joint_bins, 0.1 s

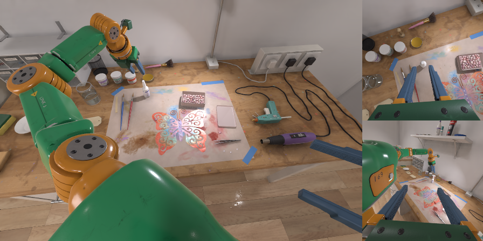R joints 30 43 7 117 -53 89 -39, 284 -77 323, -6 97 -23, 99 8 7, 80. L joints 61 88 -51 83 -105 76 26, 382 500 177, 38 25 -89, 53 -85 -1, 32. Torso joints 739. Camera 108 46 546, 44 35 -83, 63 -78 0

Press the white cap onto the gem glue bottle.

128 128 128 128 128 128 128 255 128 128 129 128 128 129 128 103 128
